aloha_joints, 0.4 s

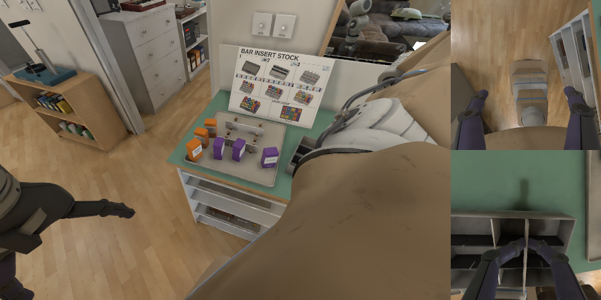R joints 31 122 -97 93 -30 28 -115, -13 -674 70, -7 8 -99, -99 -13 6, 0, tips 0 -5 145, 0 7 146. L joints 126 -3 -89 103 -80 33 -72, 283 24 265, 0 0 -100, 0 -100 0, 126, tips 0 75 146, 0 -74 147. Torso joints 458. Base. Head -50 48. Camera 73 -64 565, 43 -51 -75, -77 -64 0
[2.198, -0.049, -1.561, 1.789, -1.403, 0.573, -1.251, 1.00, 0.000, 0.075, 0.146, 0.000, -0.074, 0.147, 0.536, 2.121, -1.702, 1.617, -0.529, 0.488, -2.006, 0.00, 0.000, -0.005, 0.145, 0.000, 0.007, 0.146, 0.458, 0.000, 0.000, 0.000, -0.872, 0.838]

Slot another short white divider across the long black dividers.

[2.198, -0.049, -1.561, 1.789, -1.403, 0.573, -1.250, 1.00, 0.000, 0.075, 0.146, 0.000, -0.074, 0.147, 0.558, 2.064, -1.754, 1.587, -0.491, 0.462, -1.994, 0.00, 0.000, 0.022, 0.127, 0.000, -0.033, 0.115, 0.458, 0.000, 0.000, 0.001, -0.872, 0.838]
